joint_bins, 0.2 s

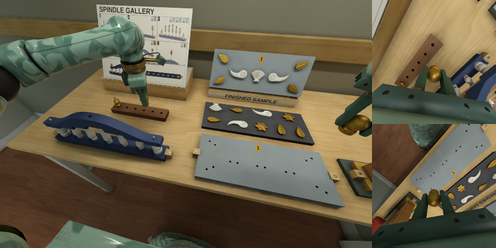R joints 134 60 -97 116 157 -126 -48, 437 -276 244, 0 -1 -100, 51 86 -1, 29. L joints 105 48 -87 97 130 -116 24, 546 255 122, 0 1 -100, -90 -44 0, 29. Torso joints 221. Base. Head 13 50. Camera 194 17 450, 63 14 -76, 22 -98 0

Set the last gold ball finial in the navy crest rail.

118 111 136 134 122 137 116 0 134 151 125 140 133 127 146 44 128 128 128 128 128 128
